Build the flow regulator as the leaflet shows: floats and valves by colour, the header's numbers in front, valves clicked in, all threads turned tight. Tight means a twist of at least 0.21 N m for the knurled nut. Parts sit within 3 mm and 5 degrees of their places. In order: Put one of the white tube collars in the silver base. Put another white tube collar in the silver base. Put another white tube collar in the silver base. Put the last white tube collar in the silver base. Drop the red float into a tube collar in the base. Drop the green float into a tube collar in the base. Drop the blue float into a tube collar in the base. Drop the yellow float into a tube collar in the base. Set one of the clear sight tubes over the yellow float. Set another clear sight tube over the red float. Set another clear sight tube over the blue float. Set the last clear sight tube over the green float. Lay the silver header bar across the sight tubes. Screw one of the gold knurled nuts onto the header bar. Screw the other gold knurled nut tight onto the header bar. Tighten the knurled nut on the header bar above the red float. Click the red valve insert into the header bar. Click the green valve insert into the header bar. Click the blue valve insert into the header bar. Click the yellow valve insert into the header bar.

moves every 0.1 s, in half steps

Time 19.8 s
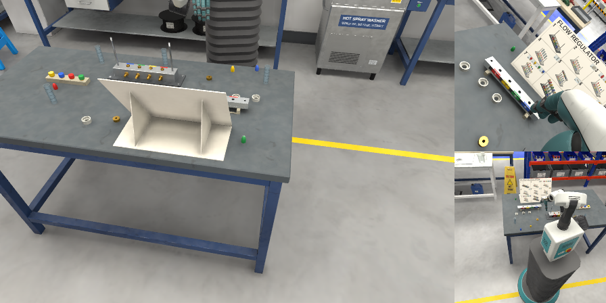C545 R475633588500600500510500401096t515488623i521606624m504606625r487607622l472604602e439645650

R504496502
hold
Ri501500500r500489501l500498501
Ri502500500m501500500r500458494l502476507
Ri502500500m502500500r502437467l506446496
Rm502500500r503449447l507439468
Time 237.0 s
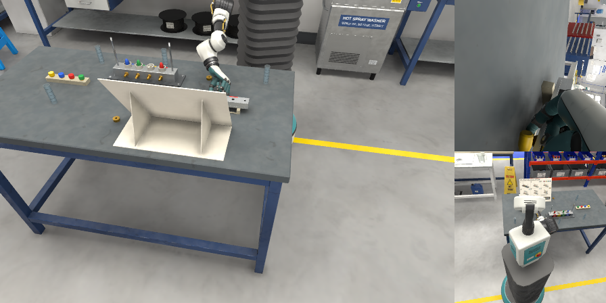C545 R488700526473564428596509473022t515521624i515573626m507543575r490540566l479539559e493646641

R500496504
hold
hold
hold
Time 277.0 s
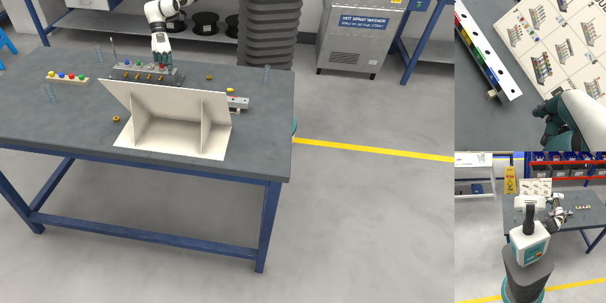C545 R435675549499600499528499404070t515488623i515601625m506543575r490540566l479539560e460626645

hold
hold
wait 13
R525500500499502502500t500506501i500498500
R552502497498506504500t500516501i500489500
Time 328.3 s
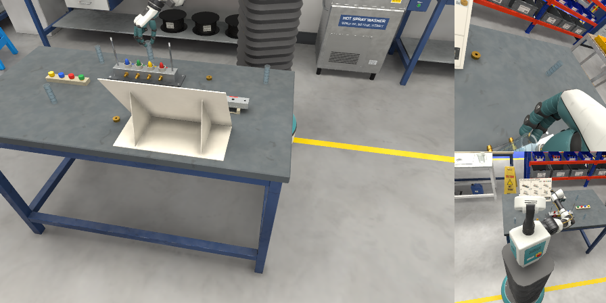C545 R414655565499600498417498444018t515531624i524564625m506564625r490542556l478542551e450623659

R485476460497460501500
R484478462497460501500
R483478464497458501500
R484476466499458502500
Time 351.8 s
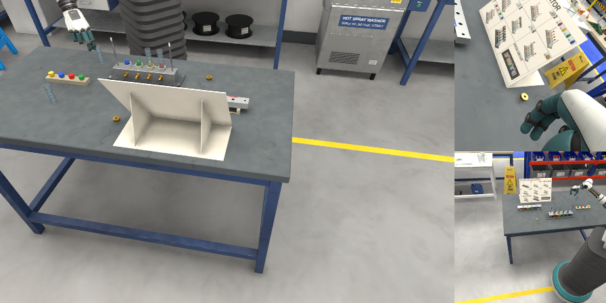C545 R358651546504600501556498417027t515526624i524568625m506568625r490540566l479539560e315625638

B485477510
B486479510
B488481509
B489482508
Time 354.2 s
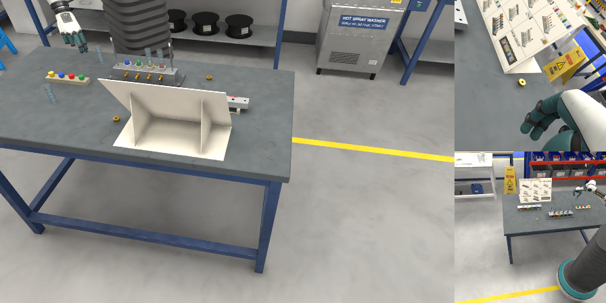C545 R348656552503600500551498414027t515526624i524568625m506568625r490540566l479539560e292626636

R506548606500538500500
R499546611502540501500
R489540612501542503500
R483538609501540503500
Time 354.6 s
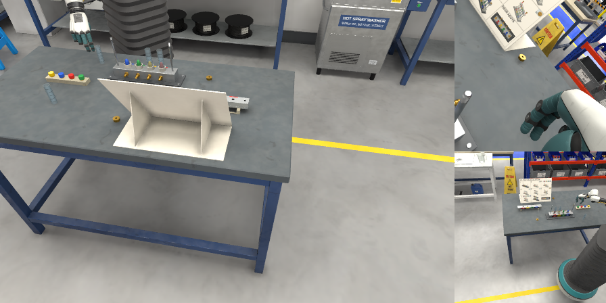C545 R348664571502600499530498405027t515526624i524568625m506568625r490540566l479539560e278625647

R481536610502540501500
R479536609504538502500
R479536609504534502500
R478534602503530504500
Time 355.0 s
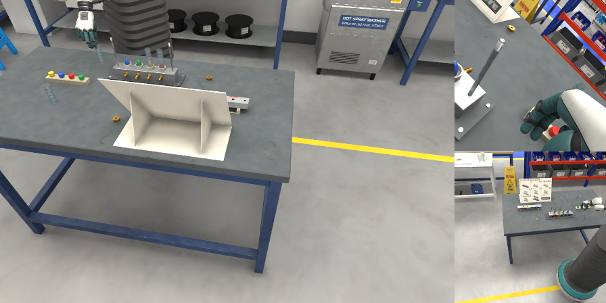C545 R343672595501600499502499400027t515526624i524568625m506568625r490540566l479539560e273630660

R483528582501524503500
R490522556502516501500
R495512529502508501500
hold
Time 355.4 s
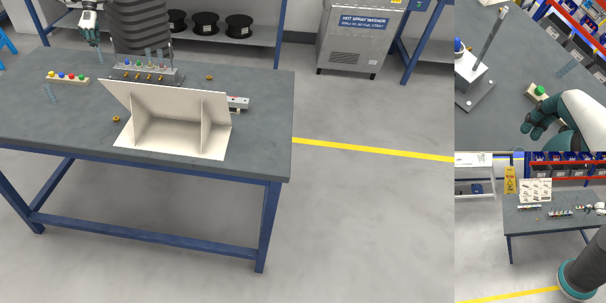C545 R340676605501600499493499400027t515526624i524568625m506568625r490540566l479539560e276640675

hold
R505500498
hold
hold
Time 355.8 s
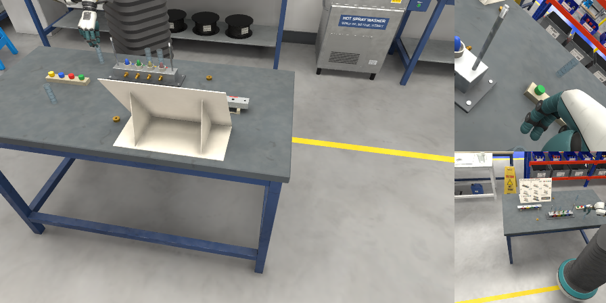C545 R340676605501600500492500400027t515526624i524568625m506568625r490540566l479539560e276641676

hold
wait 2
R505500498
R506502497
hold
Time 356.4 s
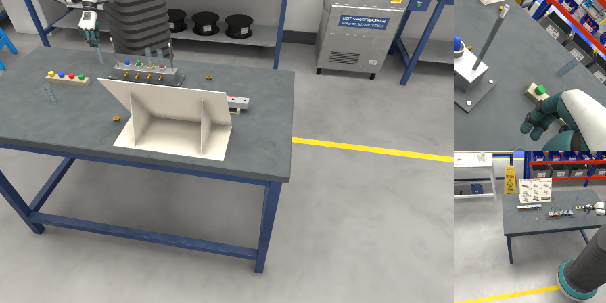C545 R340676605500600500493500400027t515526624i524568625m506568625r490540566l479539560e277642676

hold
hold
R502502505
R497508510502500501500
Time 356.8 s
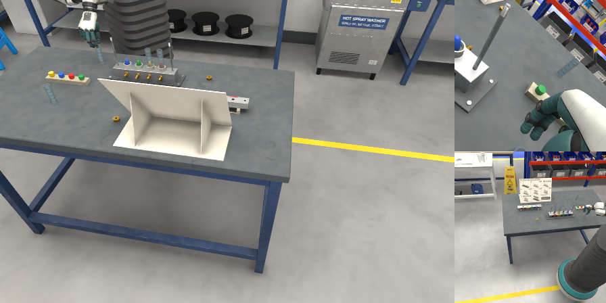C545 R340677604500600500493500400027t515526624i524568625m506568625r490540566l479539560e277642676

R496512511
R498512508
R503514504
R504518502
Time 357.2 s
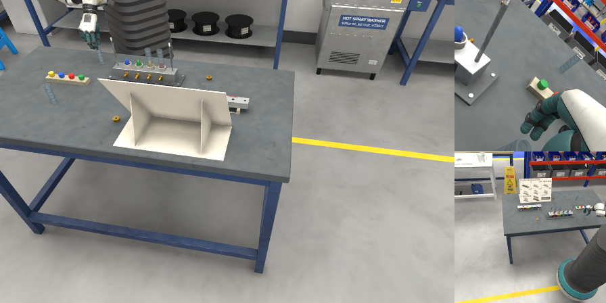C545 R339680606500600500493500400027t515526624i524568625m506568625r490540566l479539560e277642679

R504516500
R503512499
hold
hold
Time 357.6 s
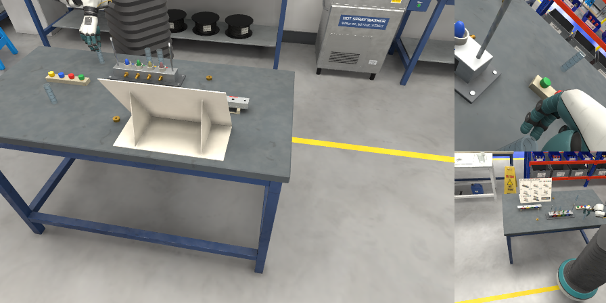C545 R339682606500600500493500400027t515526624i524568625m506568625r490540566l479539560e279644681

hold
Rt500504500i500496500m500495500
hold
Rt500504500i500496500m500495500
Rt500499500i500495500m500500499
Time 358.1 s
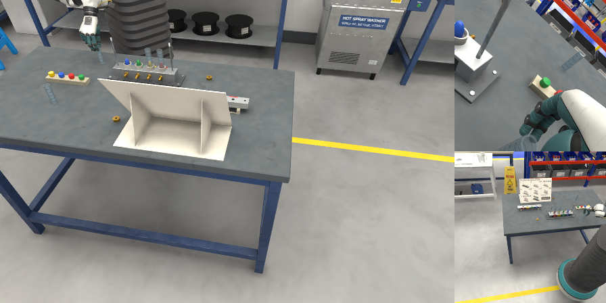C545 R339682606500600500493500400021t515528624i524564625m506565626r490540566l479539560e279644681

hold
Ri500497500
Rt501507499i499500500m500497500l500500499
Rt501511498i499499499m500495500r500500497l500500497
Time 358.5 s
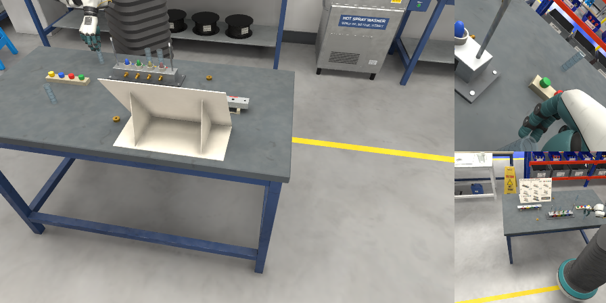C545 R339682606500600500493500400021t515527624i524562626m506565625r490540566l479539560e279644681

R504494500t501509498m500496499
R504488500i500496499m500496499r500500497
R504476500t500508498m500495498r500500497l501501498
R504466500t500510498i499494499m500494498l501501498
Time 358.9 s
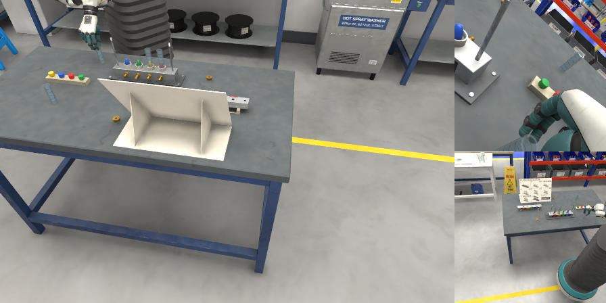C545 R339681606500600500492500400019t515529624i524563625m506564625r490540563l479539557e278643679

R504466502r500500497l501501498
Ri499495498r500500497l500500498
Rl500500498
R504498500t501510497r500501497l500500498
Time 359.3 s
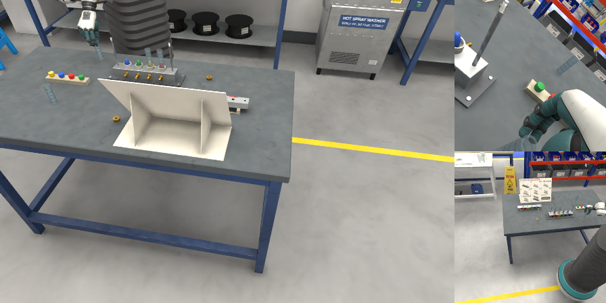C545 R339676606500600500493500400019t515529625i524562625m507563625r490540559l479540554e274639675

hold
R507496499i499496499l500501498
R515486494499496502500
R528472490499490502500r500501499
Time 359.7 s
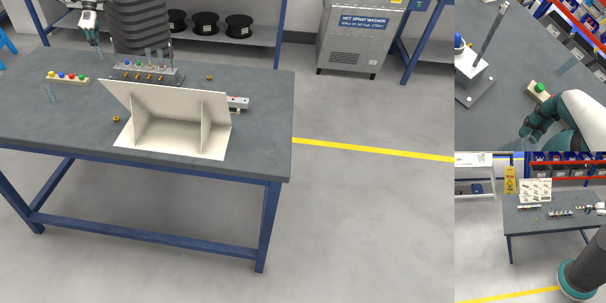C545 R340676606500600500493500400019t515529624i524562625m507563625r490541557l478541551e275640675

R553454486500480500500
R575444484500474500500
R592440482499468502500t502510498r499502499
R599442481499466502500
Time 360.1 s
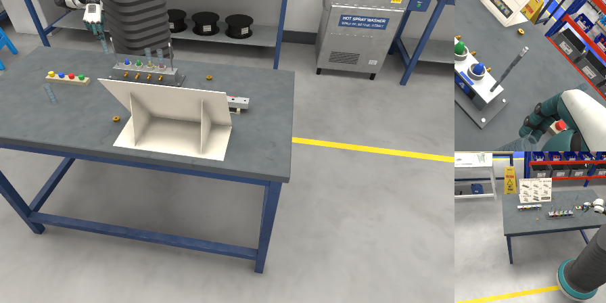C545 R352666602499600500509500400019t515529624i524562625m507563625r490542556l478541551e294652673

R600450475499464502500
R600456463499462502500
R592470445499464502500
R582478429499466502500
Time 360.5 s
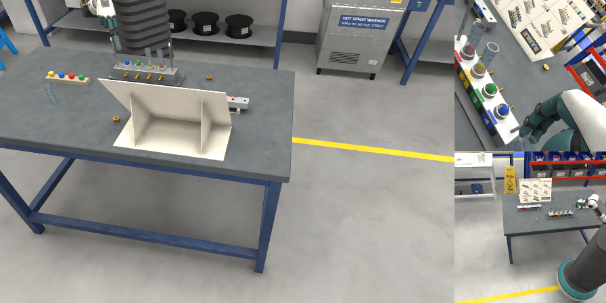C545 R371658595498600499534500406019t516529624i524562625m507563625r490543556l478541551e323659666

R566492417497472501500
R552498417497476501500t500512496i499495498m499494497
R534504434498484499500t500513496i499494498m499493497
R520506454498490499500t501514496
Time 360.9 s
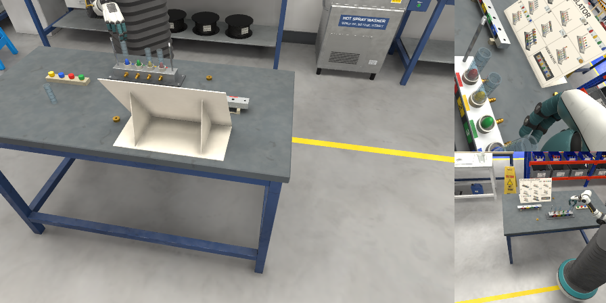C545 R382657579498600499549500413018t515529624i524562625m506563625r490543556l478541551e333654654

R508504477498496499500
R503500495498498499500t501511497i499495499m500494498
Rt500509498i500496499m500495498
hold
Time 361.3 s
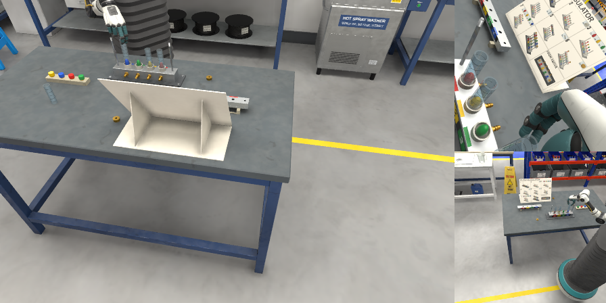C545 R383658576498600498551499414019t515529624i524563625m506563625r490543556l478541551e333653652

hold
Ri499496499
hold
R498496504
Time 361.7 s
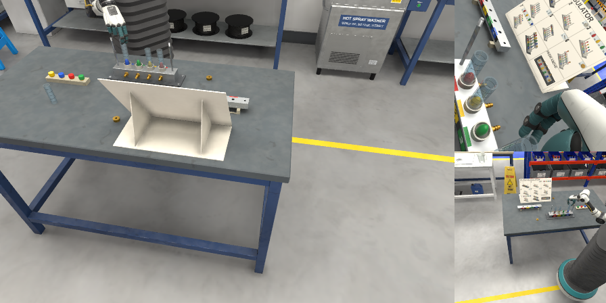C545 R383658576498600498551499414019t515529624i524562625m506563625r490543556l478541551e333654653

hold
hold
hold
R497498505
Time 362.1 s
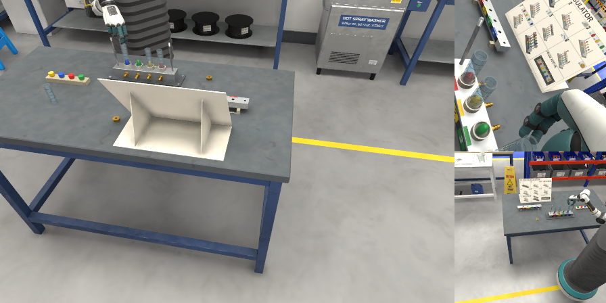C545 R383658576498600498551499414019t515529624i524562625m506563625r490543556l478541551e333654653

R496500507501500498500
R496502507
R497504505501500498500
R500510504501500498500
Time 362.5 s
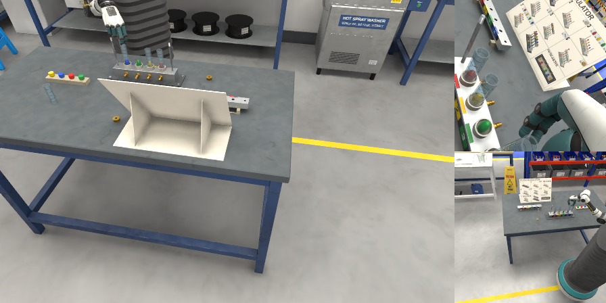C545 R382659577499600499551499414019t515529624i524562625m506563625r490543556l478541551e331654653

R501518503
R501522503
R502520501
R503514499
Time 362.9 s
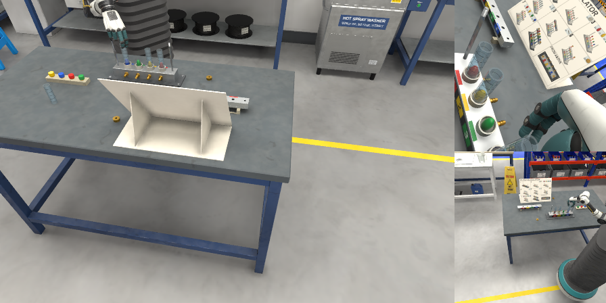C545 R382664577500600499551499414019t515529624i524562625m506563625r490543556l478541551e329655655

R504508497
R503508499
R504510502
R501510503
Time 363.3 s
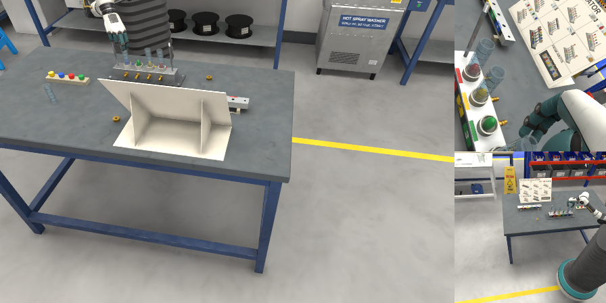C545 R382667577500600499551499414019t515529624i524562625m506563625r490543556l478541551e330655656

R501506503
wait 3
Rt500505499i500498500m500497499
Rt501500500i500499500m500499500
R501498503t500498500i500502500m500502500
Rt500497500i500504500m500504500
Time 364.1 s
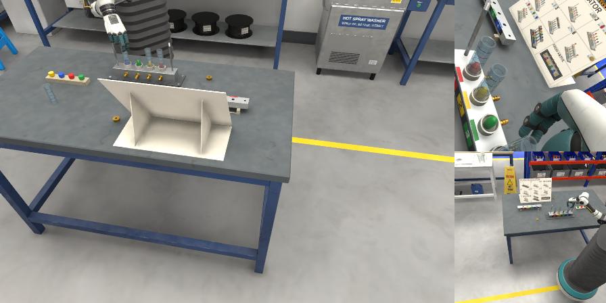C545 R382667577500600499551499414021t515527625i524563625m506564625r490543556l478541551e330655656

Rm500503500
Ri500503500
Rm500501500r500499502l501498503
Ri500501500r500498506l500498505
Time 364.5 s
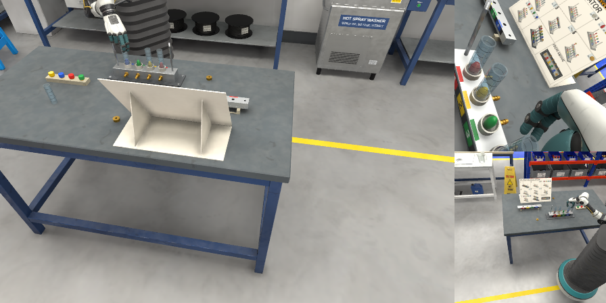C545 R382668577500600499551499414027t515525624i524567625m506567625r490542557l479540552e330656656

R501486503r500498504l500499504
R501470503r500499506l500500502
R501460498r500499505l501500502
R499462493500502500500r500499505
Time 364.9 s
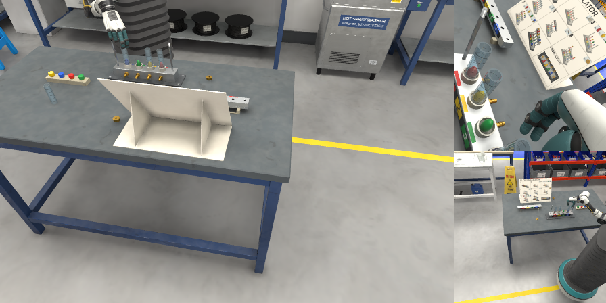C545 R382663576500600499551499414027t515525624i524567625m506567625r490540564l478540557e330655654

R492466473500504500500i500501500m501501500r500500502
R480464448500508500500r500500501l500500502
R465462426500512500500
R448466417500516500500
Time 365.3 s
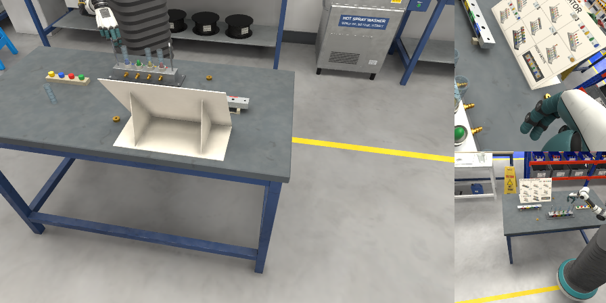C545 R377656565500600499545500411028t515525624i524568625m507568625r490540566l478539559e328649646

R429480418500520500500l501500501
R414496428500520500500
R406510439498520499500
R399522447498522499500
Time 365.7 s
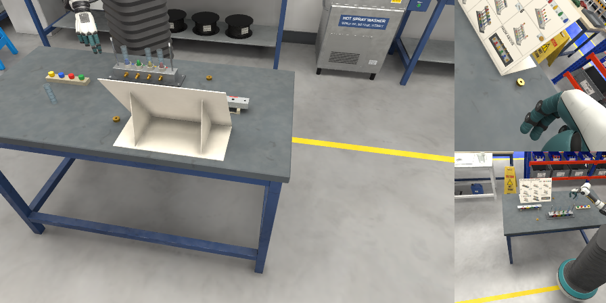C545 R360657551500600500533500406028t515525624i524568625m507568625r490540566l479539559e316641638

R398530453500522500500
R399536456500522500500
R402536453499520502500
R404536450497520501500
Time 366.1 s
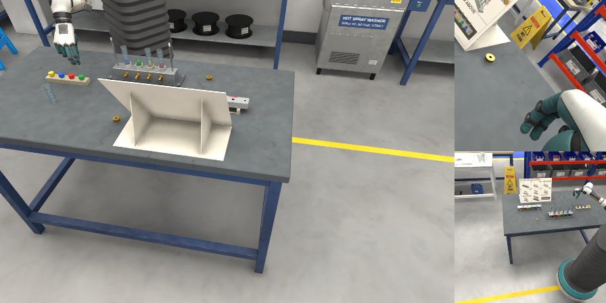C545 R342663542500600500520500402028t515525624i524568625m507568625r490540566l479539559e304635637

R406536446498520499500
R406536442500520500500
R412534440500518500500
R416530436499516502500
